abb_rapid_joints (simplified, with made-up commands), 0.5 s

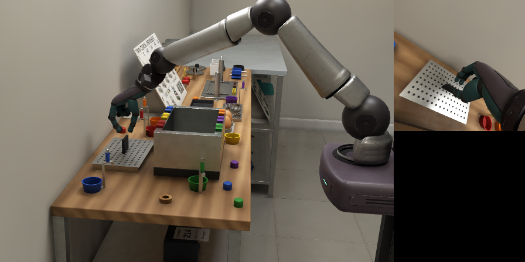R joints 11 47 -11 69 33 32 -37, 718 -160 96, -1 1 -100, 100 -4 -1, 18, tips 15 31 125, 24 64 125, 6 64 126, -10 40 66, -22 39 60. Torso joints 583. Base. Camera 376 1267 593, 8 -94 -33, -99 -10 3
MoveAbsJ [11.1,47.2,-11.3,69.2,33.0,31.8,-37.2], v10, fine, tool0;
g_MoveTo 17.9;
Set_thumb [15.4,30.6,124.6];
Set_index [23.9,63.5,125.3];
Set_middle [6.5,63.6,125.6];
Set_ring [-9.7,40.1,66.2];
Set_little [-21.5,38.8,59.7];
Set_torso [583.3];
Set_base [0.0,0.0,0.0];

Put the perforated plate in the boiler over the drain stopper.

MoveAbsJ [12.0,48.1,-9.6,70.9,34.0,28.6,-39.3], v20, fine, tool0;
Set_thumb [15.4,30.7,124.7];
Set_index [23.9,63.7,125.4];
Set_middle [6.5,63.9,125.6];
Set_ring [-9.8,40.1,65.7];
Set_little [-21.4,38.9,59.7];
Set_base [-0.1,-0.1,0.0];
